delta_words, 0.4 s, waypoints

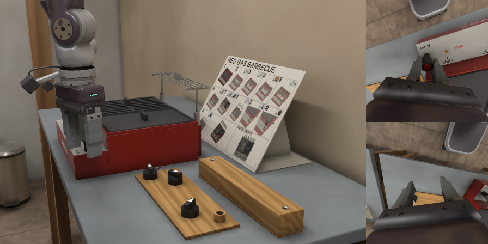R -196 259 767, 0 100 0, -70 0 71, 64. L -256 323 1053, 0 100 0, 9 0 100, 28. Base. Camera 439, 0 27 96, 100 2 0

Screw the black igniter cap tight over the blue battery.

R right 0 tipaway 0 L up 1 cw 38 close 28
